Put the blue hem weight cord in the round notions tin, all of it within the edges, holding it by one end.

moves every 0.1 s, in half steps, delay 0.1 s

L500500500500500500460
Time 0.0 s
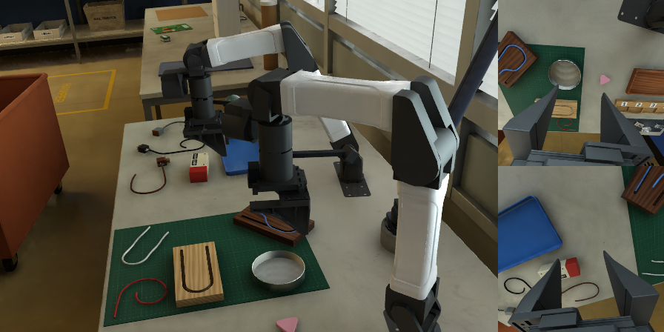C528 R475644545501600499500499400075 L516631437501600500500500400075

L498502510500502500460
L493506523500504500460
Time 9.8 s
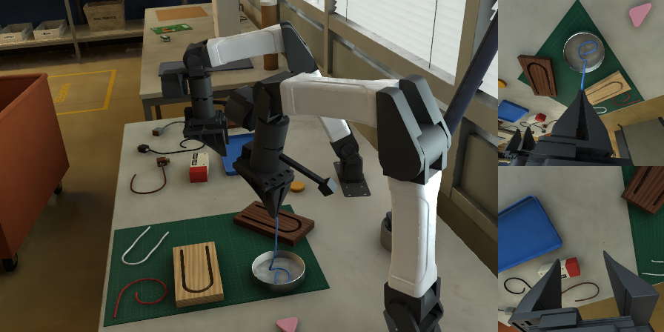C528 R475644545501600499500499400075 L502638450483597516429499430002

L498590496480500481500
L499590498480500481500
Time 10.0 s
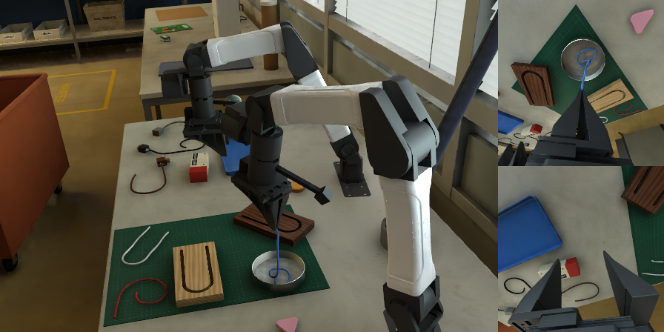C528 R475644545501600499500499400075 L502645450489599511429499430002

L497588499483500482500
L496584500487500486500
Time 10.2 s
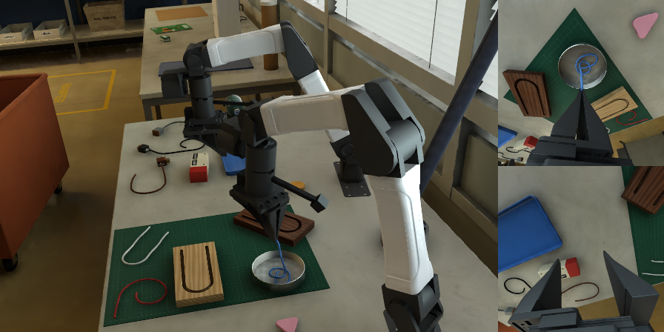C528 R475644545501600499500499400075 L502652450494600505428499430002

L493578503
L493564503
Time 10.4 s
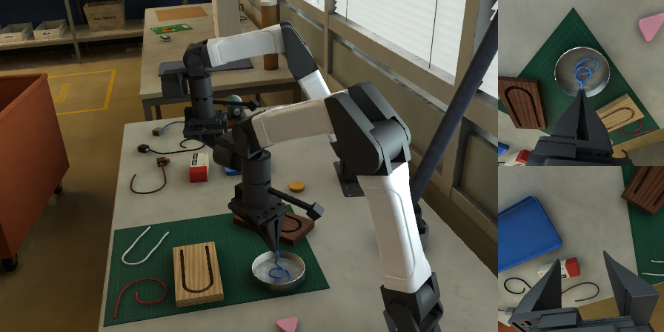C528 R475644545501600499500499400075 L502658451498600501429500430002

L495548503
L497532499
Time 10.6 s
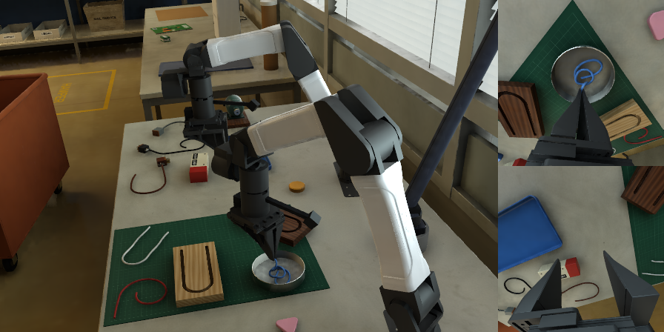C528 R475644545501600499500499400075 L501664451499600500429500430002

hold
hold
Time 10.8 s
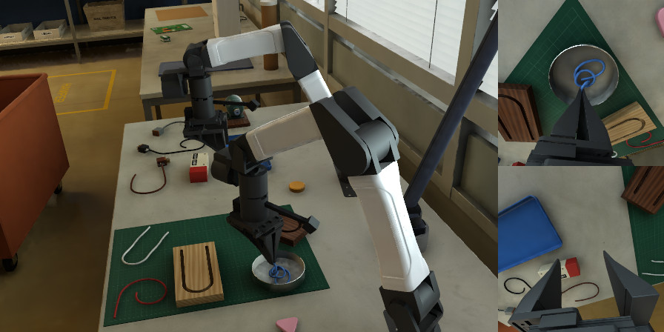C528 R475644545501600499500499400075 L501666452499600501429500430002

hold
L500510496499500498522
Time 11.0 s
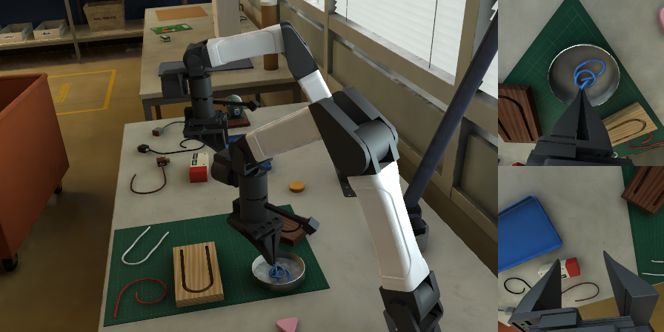C528 R475644545501600499500499400075 L501666452499600501429500430002

hold
hold
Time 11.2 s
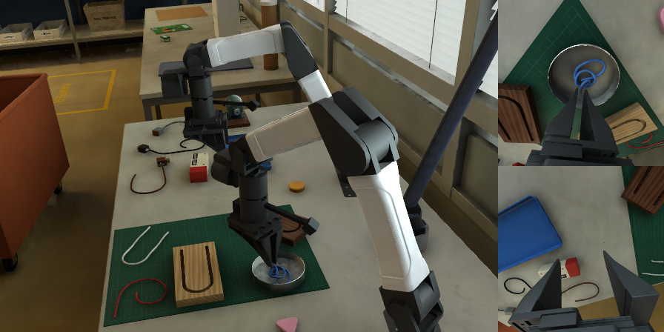C528 R475644545501600499500499400075 L501666452499600501429500430022

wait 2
L500500496
L502488495
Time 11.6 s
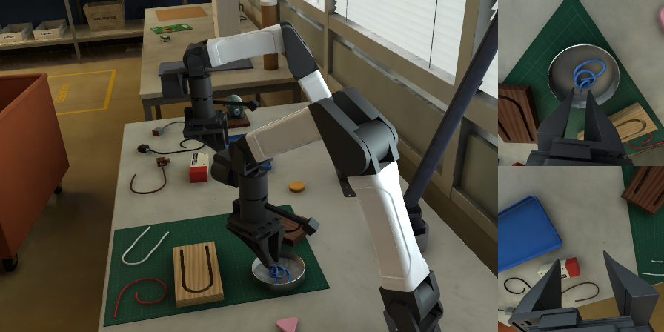C528 R475644545501600499500499400075 L501666452499600501429500430024

L502460495
L502430495
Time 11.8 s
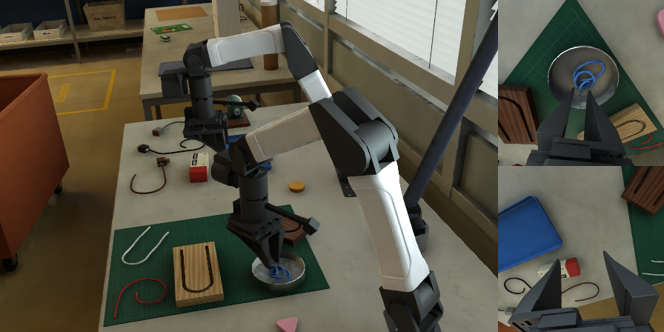C528 R475644545501600499500499400075 L501666451500600500429500430024

L506402493
L515390484504500503500
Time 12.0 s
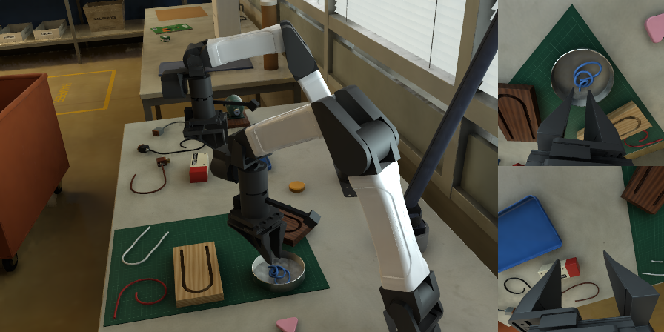C528 R475644545501600499500499400075 L502661450501600498429500430024

L525396473
L532412465
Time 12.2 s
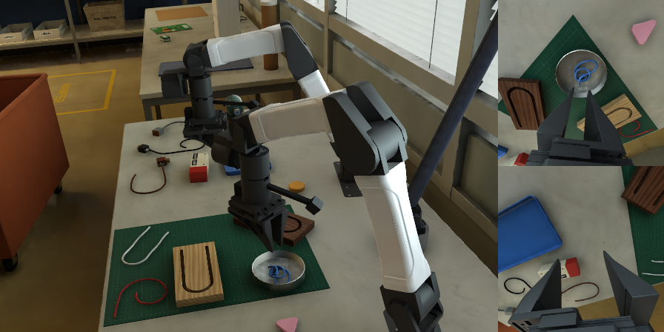C528 R475644545501600499500499400075 L504650448501600499429500430024

L531436468
L524456476
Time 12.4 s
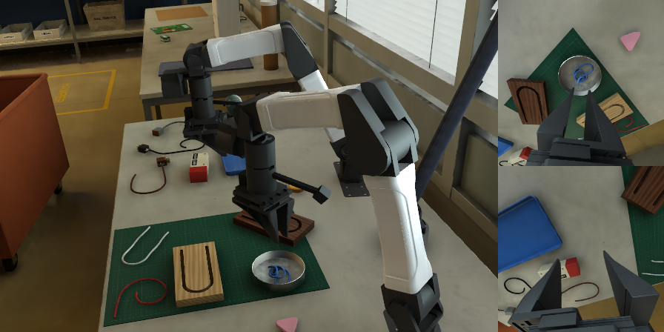C528 R475644545501600499500499400075 L507645446501600499429500430024

L516474486
hold
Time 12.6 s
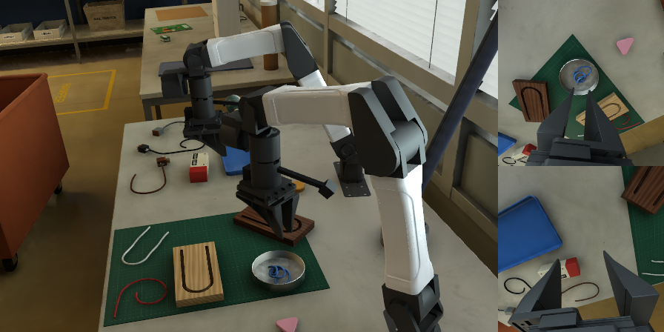C528 R475644545501600499500499400075 L508643445500600500429500430024

hold
hold
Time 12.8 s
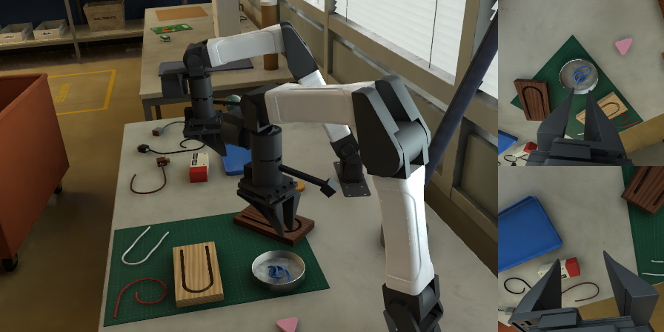C528 R475644545501600499500499400075 L508642444500600500429500430024

hold
hold
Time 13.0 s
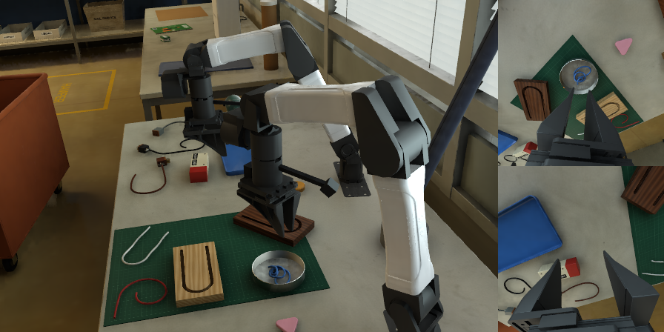C528 R475644545501600499500499400075 L508642444500600500429500430024

hold
hold
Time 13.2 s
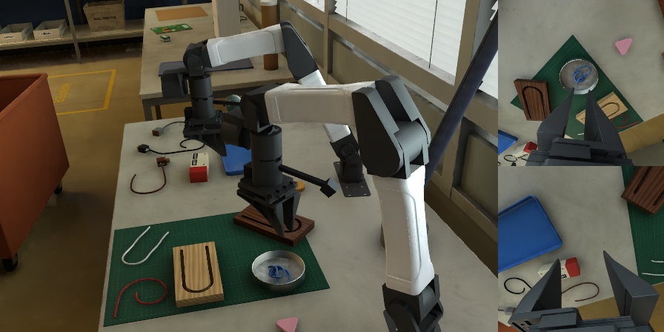C528 R475644545501600499500499400075 L508642444500600500429500430024

hold
hold
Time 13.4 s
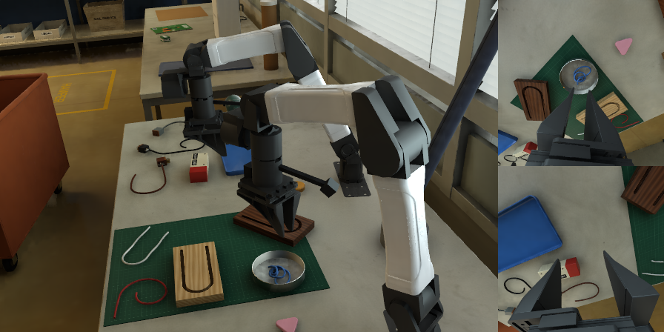C528 R475644545501600499500499400075 L508642444500600500429500430024

done
